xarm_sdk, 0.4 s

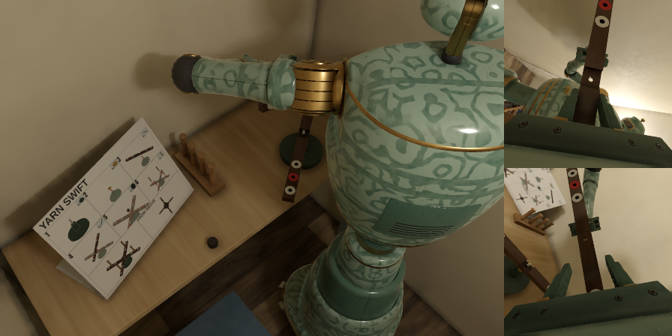R 339 73 333, 19 98 -3, 27 -2 96, 62. L 311 198 344, -21 -98 4, 27 -2 96, 36. Base. Camera -690 325 1261, 60 4 -80, 7 -100 0
right.set_servo_cartesian([339.0, 72.7, 333.4, 91.7, -15.5, 168.7])
right.set_gripper_position(480)
left.set_servo_cartesian([311.4, 197.9, 344.0, 87.8, 15.3, -12.5])
left.set_gripper_position(275)
base.move(0.0, 0.0, 0.0)

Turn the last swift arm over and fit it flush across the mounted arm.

right.set_servo_cartesian([349.2, 116.9, 331.9, 91.6, -15.2, 167.5])
left.set_servo_cartesian([311.4, 198.0, 344.3, 87.7, 15.2, -12.5])
left.set_gripper_position(197)
